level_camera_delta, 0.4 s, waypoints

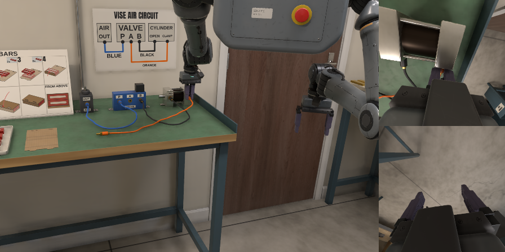R 462 465 1230, 0 100 0, 98 0 -17, 94. L 16 493 1704, -2 100 6, 94 0 35, 13. Base. Camera 545, 1 35 93, 100 -4 0

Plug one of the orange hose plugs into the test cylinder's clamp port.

R500500500 L500500499500500500517 B500500500
